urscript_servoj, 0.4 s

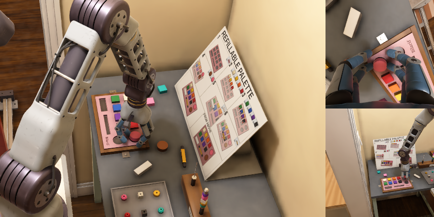R joints -45 39 119 -4 29 -101, 600 307 36, -6 -11 -99, -86 50 0, 32, tips 19 -24 147, 18 24 146, -18 24 146, -18 -24 147. Torso joints 416. Base. Camera 373 -773 1401, 19 65 -74, 98 -21 6
servoj([-0.7837, 0.6824, 2.0785, -0.0732, 0.5067, -1.7640])
rq_move(191)
set_thumb([0.019, -0.024, 0.147])
set_index([0.018, 0.024, 0.146])
set_middle([-0.018, 0.024, 0.146])
set_ring([-0.018, -0.024, 0.147])
set_torso([0.416])
set_base([0.000, 0.000, 0.0000])

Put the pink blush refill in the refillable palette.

servoj([-0.7837, 0.6849, 2.0768, -0.0730, 0.5053, -1.7640])
rq_move(166)
set_thumb([0.019, -0.030, 0.147])
set_index([0.018, 0.029, 0.146])
set_middle([-0.018, 0.029, 0.146])
set_ring([-0.018, -0.028, 0.145])
